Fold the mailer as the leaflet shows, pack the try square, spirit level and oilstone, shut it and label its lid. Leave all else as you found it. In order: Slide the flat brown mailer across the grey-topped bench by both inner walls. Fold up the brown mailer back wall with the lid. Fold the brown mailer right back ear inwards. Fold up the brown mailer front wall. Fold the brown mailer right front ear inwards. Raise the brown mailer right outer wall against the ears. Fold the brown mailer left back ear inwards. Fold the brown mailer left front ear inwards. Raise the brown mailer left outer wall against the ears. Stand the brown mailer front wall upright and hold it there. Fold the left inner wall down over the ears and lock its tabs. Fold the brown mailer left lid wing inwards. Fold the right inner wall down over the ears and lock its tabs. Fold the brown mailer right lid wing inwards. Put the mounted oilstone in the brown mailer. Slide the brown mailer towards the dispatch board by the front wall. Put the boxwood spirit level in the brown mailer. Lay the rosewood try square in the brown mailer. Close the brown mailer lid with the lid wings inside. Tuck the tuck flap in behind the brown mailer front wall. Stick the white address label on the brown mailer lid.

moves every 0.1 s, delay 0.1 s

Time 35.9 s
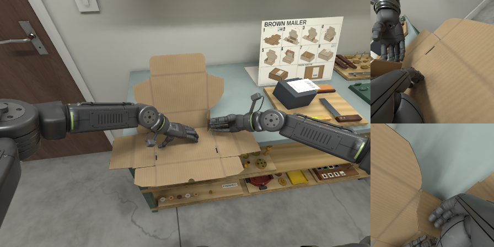C548 R523617355400506504507575566048t513509605i518570605m503569605r490570602l477572592e612578283 L494638343502600501402502481081t514532588i517391591m504388590r489389588l474394569e418562299 E492549

R477508504510511505500e487532497 Lt492494505i501499499m500511506
R476507507511510499500e480548490
R481506510511510495500
R490504510
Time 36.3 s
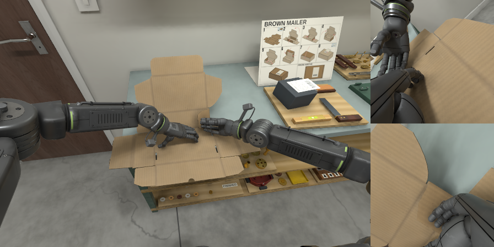C548 R514619357402502518515566574048t513509605i518570605m503570605r490570602l477572592e607590282 L494638343501600501402502481081t513532589i518390590m504388590r489389588l474394569e418561299 E492549

Rm501501500 Lm499512507
Lm499512506
Lm499513506
hold
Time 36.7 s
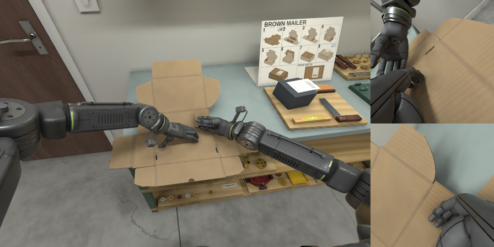C548 R514620359402503521519563575048t513509605i518570605m504569605r490570602l477572592e605594281 L494638343501600501402502481081t513532589i518390589m504388590r489389588l474394569e418562299 E492549

Lt492494505m500513507
hold
R499501501 L498508499m500514507
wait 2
Rm499501500
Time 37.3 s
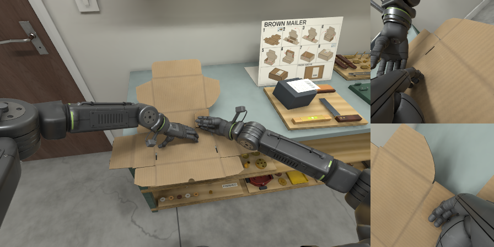C548 R513620359402503522519563575048t513509605i518570605m504570605r490570602l477572592e604594281 L494638343501600501402502481081t513531589i518390589m504388590r489389588l474394569e418561299 E492549

Lm499515507
Lt492493504
hold
R500501500m500502500 Lm499516508
R505498495496496503500 Lt492493505
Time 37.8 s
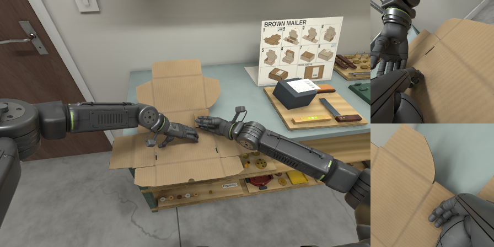C548 R513620359402503522519563575048t513509605i518570605m503570605r490570602l477572592e604594281 L494638343502600501402502481081t513532588i518390589m503388590r489389588l474394569e418562299 E492549

R513495489491492507500
R518492488489490506500e523439518 Lm500517508
R522493494490492502500e518439518
R521494499492493497500e512459509
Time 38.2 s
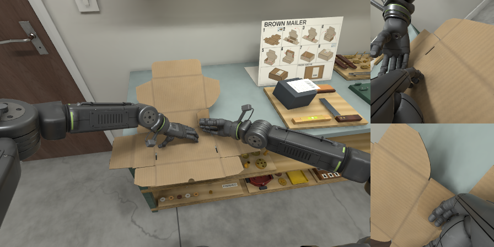C548 R519618355401500511507572569049t513509605i518570605m503571605r490570602l477572592e610579285 L494638343502600501402502481081t513532588i518390589m503388590r489389588l474394569e418562299 E492549

R522494501493493495500m500499500e509482497
R531494502494492495500
R544495503495493496500 Lm499518508
R554496505
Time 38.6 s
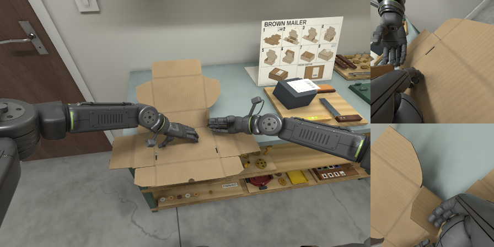C548 R531617356400506503507577564048t513509605i518570605m503570605r490570602l477572592e614574282 L494638343502600501402502481081t513532588i518390589m503388590r489389588l474394569e418562299 E492549

R555496501500498499500
R547494489504499498500
R533493479508499496500t500499500i500501500 Lm500518508
R518494477514499493500
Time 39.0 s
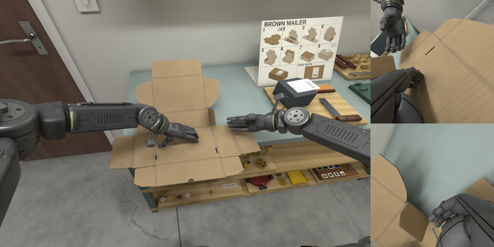C548 R545615353400508502507574567049t513509605i518570605m503570605r490570602l477572592e620571273 L493638343502600501402502481081t512532588i518390589m503388590r489389588l474394569e417562299 E492549

R507497479518499491500 Lm500519508
R500498482520498489500
R497499481520498489500m500501500r500501500l500501500
R496500481521498488500 Lt493493506
